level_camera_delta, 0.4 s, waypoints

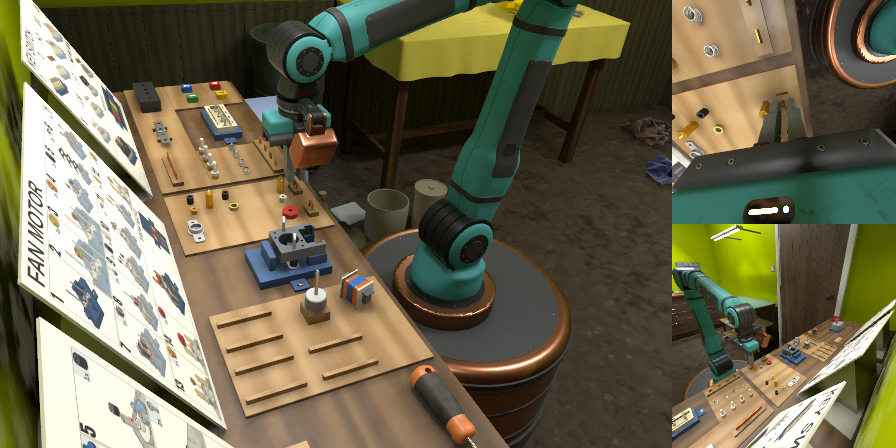R -40 531 914, 0 100 0, 91 0 41, 10. Camera 565, 4 57 82, 100 -7 0

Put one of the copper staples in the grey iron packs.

R499505500
